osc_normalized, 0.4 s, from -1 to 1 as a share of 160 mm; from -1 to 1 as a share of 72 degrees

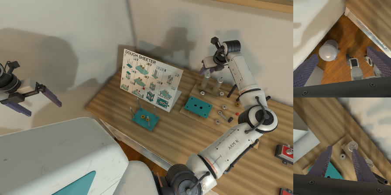R 522 -624 222, 37 -4 -93, -13 -99 -1, 52. L 509 222 349, 0 0 -100, 0 -100 0, 128. Base. Camera 44 -180 890, 54 -8 -84, -30 -95 -10

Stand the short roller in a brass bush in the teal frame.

[0.138, -0.239, -0.208, -0.004, -0.019, -0.046, 0.19, 0.000, 0.000, 0.000, 0.000, 0.000, 0.000, -1.00, 0.000, 0.000, 0.000]
